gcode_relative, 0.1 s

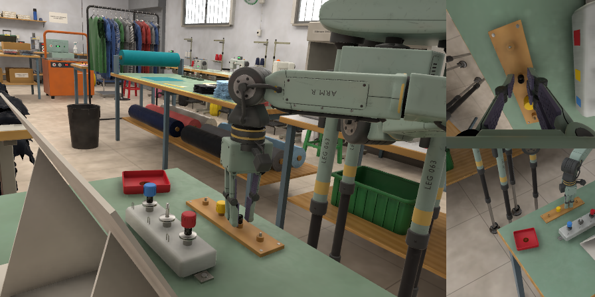R 591 -116 838, 0 0 -100, 84 -55 0, 24. Camera 1133 233 1143, -77 -58 -27, -61 79 7

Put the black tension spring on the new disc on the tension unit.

G91 G1 X0.0 Y0.0 Z0.0 A0.0 B0.0 C0.0 S7.1
